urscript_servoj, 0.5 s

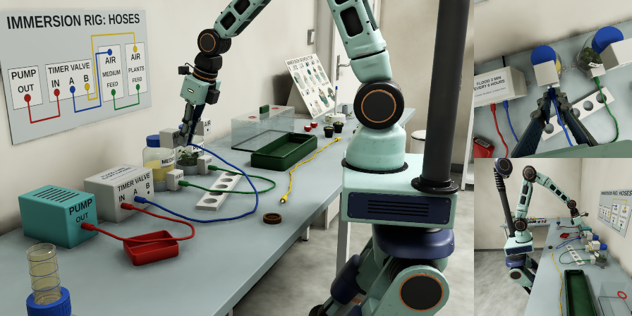R joints 4 16 -11 117 4 26 0, 526 -124 158, 34 -11 -93, -29 -96 0, 13. Torso joints 368. Base. Camera 111 1126 495, 20 -94 -29, -98 -21 -1
servoj([0.0692, 0.2777, -0.1849, 2.0392, 0.0618, 0.4621, 0.0074])
rq_move(231)
set_torso([0.368])
set_base([0.000, 0.000, 0.0000])

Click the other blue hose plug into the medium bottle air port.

servoj([0.0837, 0.3251, -0.1761, 1.9779, 0.0776, 0.4390, -0.0077])
rq_move(255)
